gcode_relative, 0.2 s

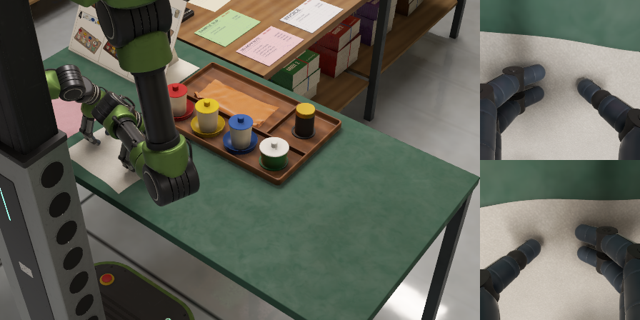R 238 -6 797, 0 0 -100, -100 7 0, 33, tips 0 -27 146, 12 22 147, -12 24 147. L 253 163 798, -1 0 -100, 100 -7 -1, 31, tips 0 26 146, 12 -22 147, -12 -22 147. Base. Camera -773 -1144 2168, 58 45 -67, 61 -79 -1

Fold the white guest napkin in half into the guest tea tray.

T1 G91 G1 X-0.1 Y-0.2 Z-0.4 A0.0 B0.0 C0.0 S29.8
T1 M100 (thumb) 0.0 -1.1 -0.5
T1 M100 (index) 0.0 -2.6 0.0
T1 M100 (middle) 0.0 -2.4 0.0
T2 G91 G1 X0.1 Y-0.3 Z-0.3 A0.0 B0.0 C0.0 S26.7
T2 M100 (thumb) 0.0 2.1 -0.5
T2 M100 (index) 0.0 2.6 0.0
T2 M100 (middle) 0.0 2.6 0.0
